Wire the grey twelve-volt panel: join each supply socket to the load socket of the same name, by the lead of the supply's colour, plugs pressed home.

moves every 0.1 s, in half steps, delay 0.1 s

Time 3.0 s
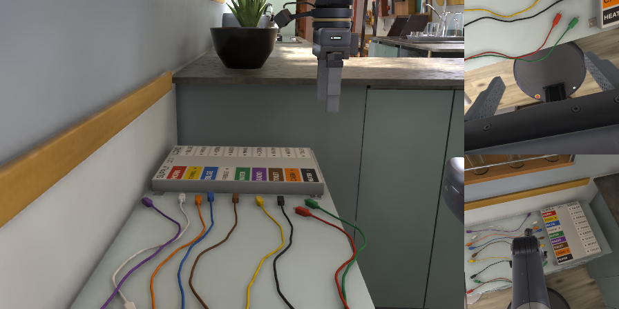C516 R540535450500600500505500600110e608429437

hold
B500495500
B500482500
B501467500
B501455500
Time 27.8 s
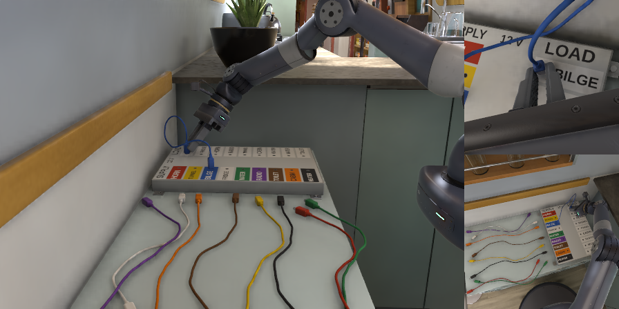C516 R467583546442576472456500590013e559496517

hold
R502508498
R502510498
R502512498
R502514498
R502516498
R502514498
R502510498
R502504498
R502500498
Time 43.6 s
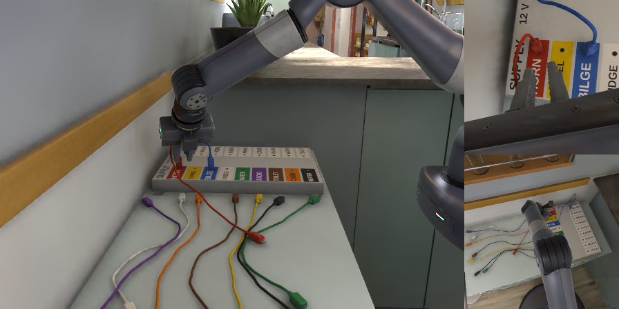C516 R470576502484581556595497531019e548481468

R533492432463496473500
R535500432461494473500
R539504432461492471500
R539508434459492473500
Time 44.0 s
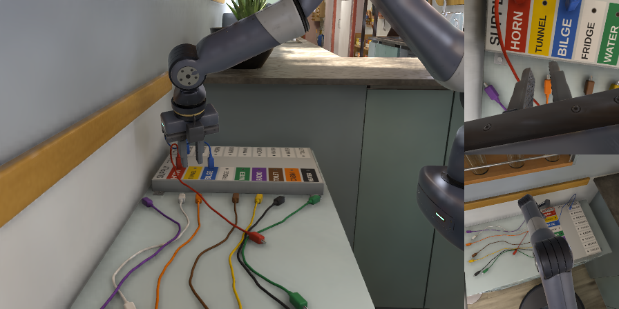C516 R477575487500594533592487537023e551478466

R539512434457494474500
R539512432457494474500
R539512432459494477500
R539512434457494476500
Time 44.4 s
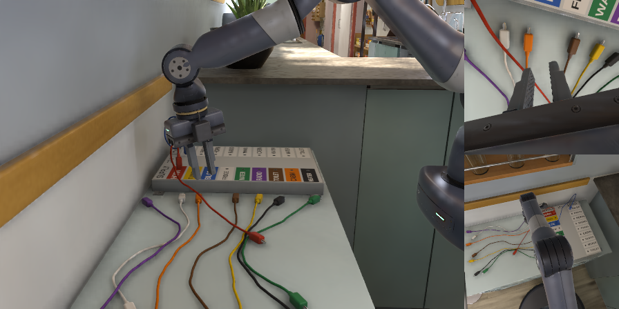C516 R485577472518598503587483546023e549480467

R539514434454492478500
R539516434454494480500
R538512436456496482500
R538512440456494482500
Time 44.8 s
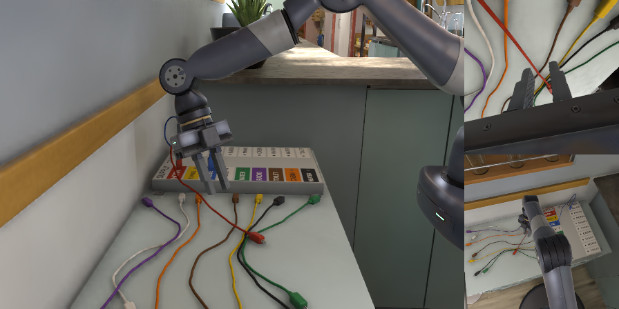C516 R493580458534590473582486556023e547484469

R533510448454494484500
R526508455454496484500
R518504468461498487500
R512502481471498490500
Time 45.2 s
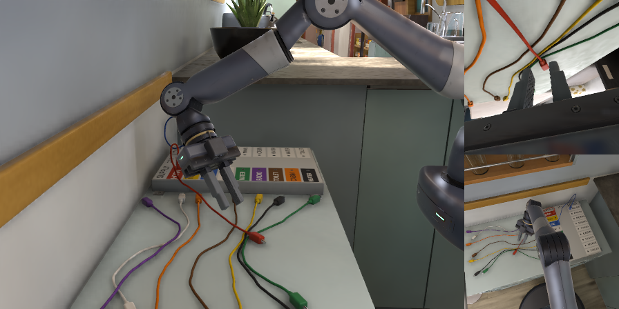C516 R499582447545572448578496562023e543491471

R509502491481500494500
R504500497
hold
hold
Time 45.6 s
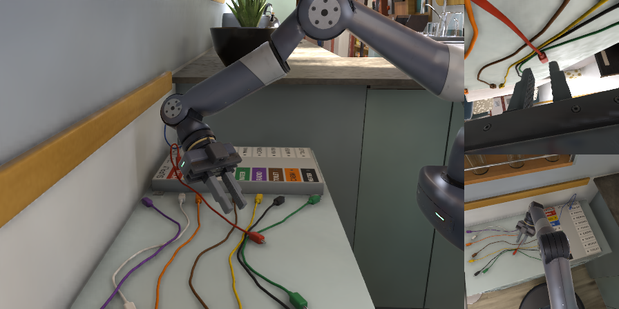C516 R501583445548564440578501562023e541496473

hold
R507500495
R514502486
R523504475
R531504466
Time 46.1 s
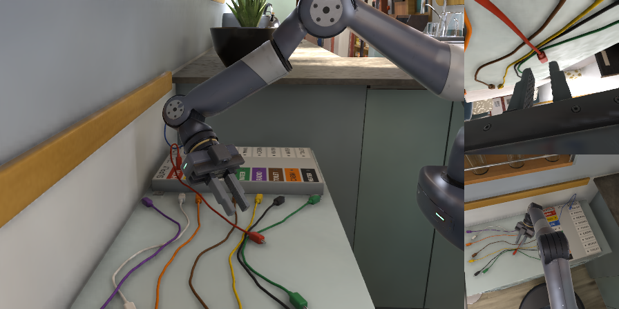C516 R502583442548564440578500562023e541495473

R531510462500498502500
R531518464
R521522474
R514524486
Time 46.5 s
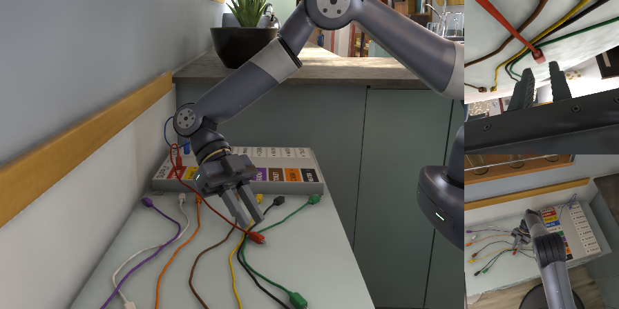C516 R509586435548564440577501563023e543491468

R507522495
R502512500
R502506500
R502500500
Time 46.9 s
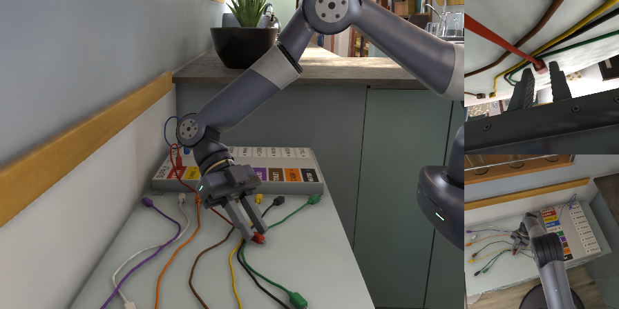C516 R510591433548564440578501563023e542493467

hold
R502498502500500500477
hold
hold
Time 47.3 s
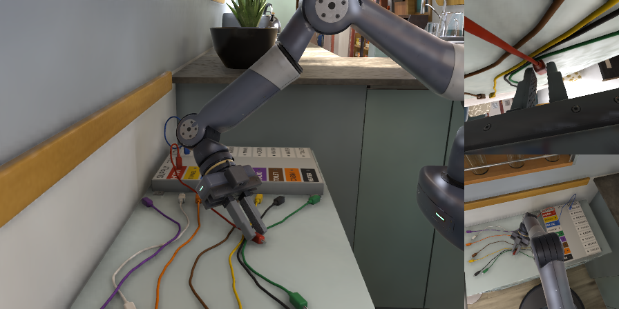C516 R510591433548564440578501563014e542493467

hold
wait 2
R500486500
R500470500
R499444506499500506500
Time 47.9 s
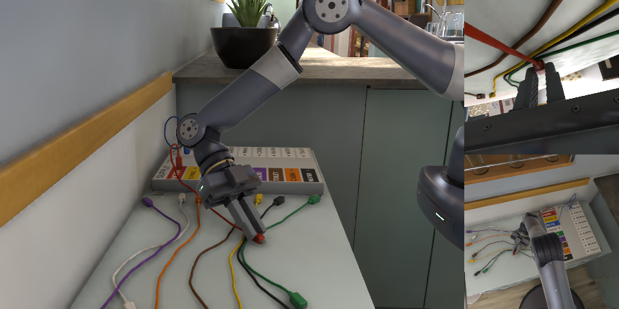C516 R510590433548564440578501563013e542492467

R498422514498498512500
R495404538495492524500
R490400563493488535500
R486402581492486543500
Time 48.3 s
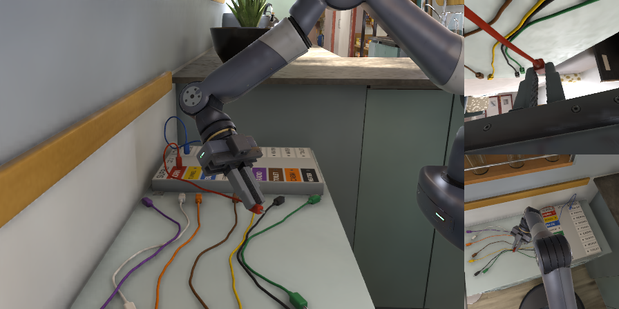C516 R509574437543568440575510565013e549480469

R485406589494484548500
R484412595498484548500
R484416597500484546500
R485424601502482545500
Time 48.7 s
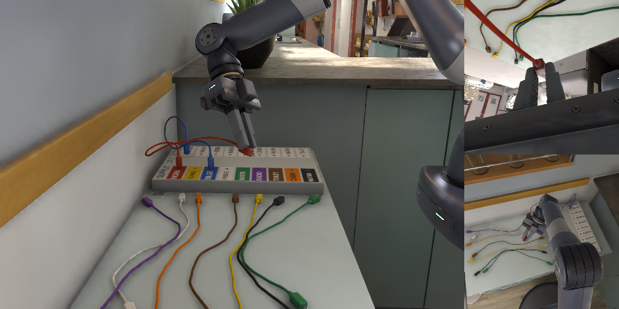C516 R505554456523577441559537572013e563466477

R486430607504480545500
R488438613504480547500
R489448618506480545500
R493458620511480544500
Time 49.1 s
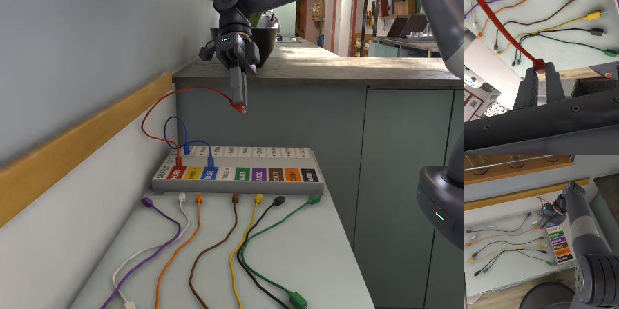C516 R502538480503583445533551579013e573459484

R494466624513480544500
R496478627515480544500
R498488627517480542500
R500496627519480543500
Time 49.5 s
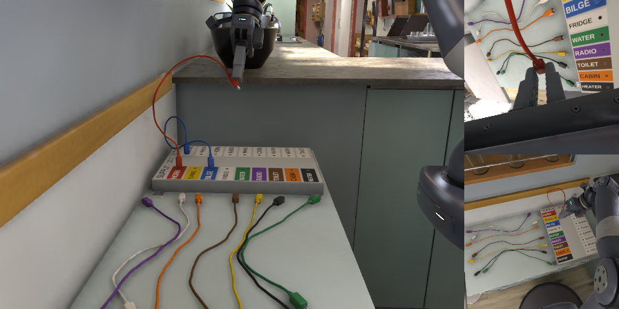C516 R500531507483585451503550586013e579458493

R502504629521480543500
R502520623523480539500
R501538619525480540500
R498568598527482538500
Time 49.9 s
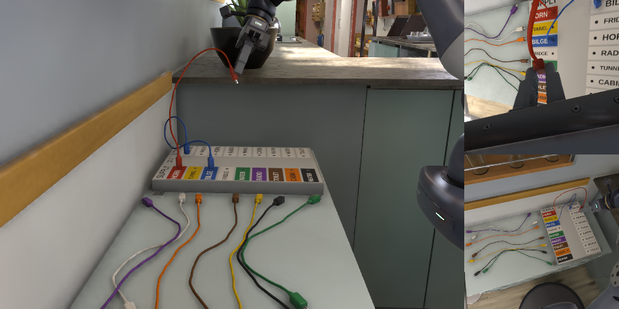C516 R500532535463584460476533591013e582462503

R495594570528482536500
R492612531524486531500
R488622500519490523500
R482620484513494512500
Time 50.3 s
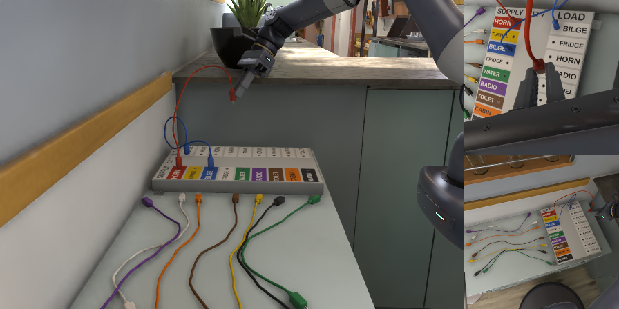C516 R498551551446578469458507591013e581468513

R473606478
R463580475
R459552475
R468530480
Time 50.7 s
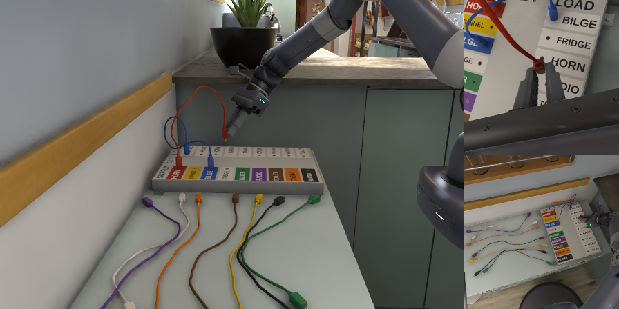C516 R492574548443577472456500590013e573478516

R481516488
R491506495
hold
hold
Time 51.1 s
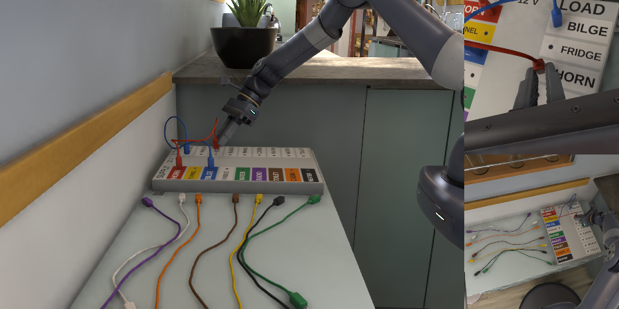C516 R487579545443577472456500590013e569481516

R502496498
hold
hold
hold
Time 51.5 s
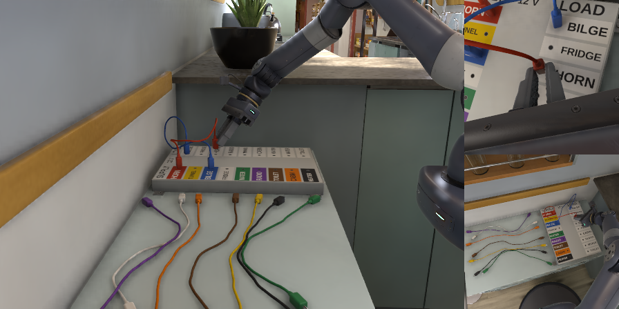C516 R487579545443577472456500590013e570481516

R502504500
R502510500
R500512500
R500512498
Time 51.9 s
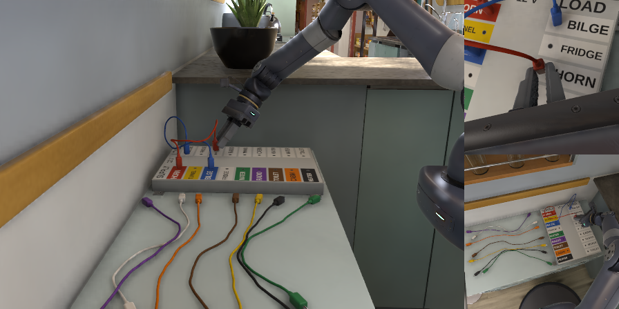C516 R487581545443577472456500590013e569482517

R502514498
R504518499500500500500
hold
hold
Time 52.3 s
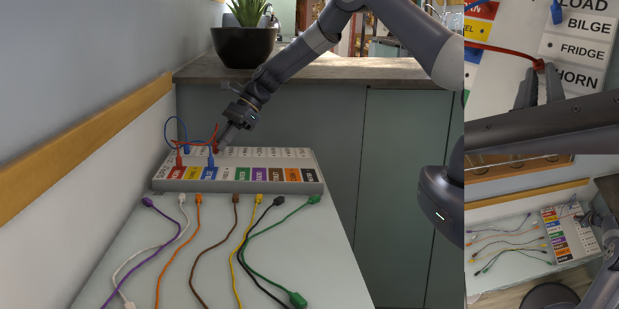C516 R487582545441576472456499590013e569483517

R502508498
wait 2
R502506500
R502508500
R502512500
R502514498
